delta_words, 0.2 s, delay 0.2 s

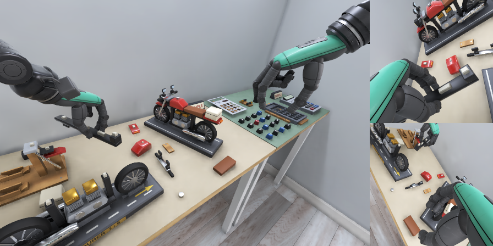R 207 137 311, -1 100 0, -93 0 36, 42, tips 15 18 124, 24 75 125, 6 75 125, -10 40 66, -21 39 59. L -224 266 353, -3 100 2, -38 1 -92, 16, tips 15 -31 124, 25 -62 126, 6 -63 125, -10 -42 56, -22 -42 51. Base. Camera 428, 4 54 84, 100 -7 0

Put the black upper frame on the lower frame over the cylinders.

R right 0 tipaway 0 open 1t500499500r500500500l500500500 L right 9 near 56 ccw 30 tipright 1 close 15t503475490i497513496m499512495r500500500l500500500 B500500500
